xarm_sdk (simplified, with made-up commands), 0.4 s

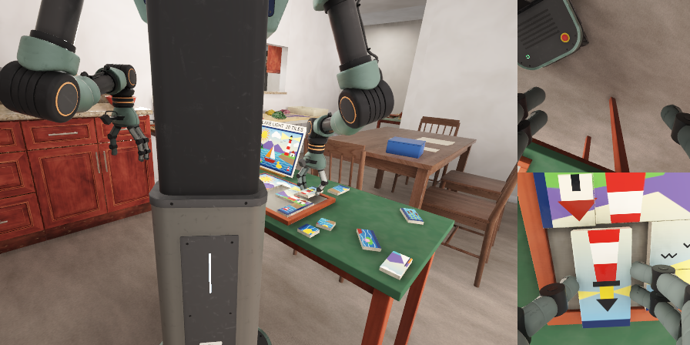R 315 -358 47, 0 0 -100, 80 60 1, 44, tips 0 -30 146, 12 30 147, -12 30 147. L 291 276 185, 0 0 -100, 47 88 0, 103, tips 0 61 145, 12 -59 147, -12 -59 147. Base. Camera -596 -20 422, 94 -14 -32, -13 -99 5
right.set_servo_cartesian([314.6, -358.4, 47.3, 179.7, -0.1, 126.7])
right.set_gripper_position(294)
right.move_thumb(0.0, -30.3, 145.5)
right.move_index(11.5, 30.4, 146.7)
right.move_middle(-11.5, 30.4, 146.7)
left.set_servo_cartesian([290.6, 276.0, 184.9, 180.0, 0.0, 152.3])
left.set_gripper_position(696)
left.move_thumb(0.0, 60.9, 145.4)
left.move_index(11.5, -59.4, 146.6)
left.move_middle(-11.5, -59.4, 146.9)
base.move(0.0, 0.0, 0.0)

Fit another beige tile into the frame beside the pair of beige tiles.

right.set_servo_cartesian([312.5, -356.9, 36.5, 180.0, 0.2, 126.7])
right.set_gripper_position(194)
right.move_thumb(0.0, -21.2, 144.0)
right.move_index(11.5, 23.4, 145.5)
right.move_middle(-11.5, 23.2, 145.5)
left.set_servo_cartesian([290.6, 275.9, 185.0, 180.0, 0.1, 152.2])
left.set_gripper_position(698)
left.move_thumb(0.0, 60.9, 145.3)
left.move_index(11.5, -59.7, 146.6)
left.move_middle(-11.5, -59.7, 146.9)
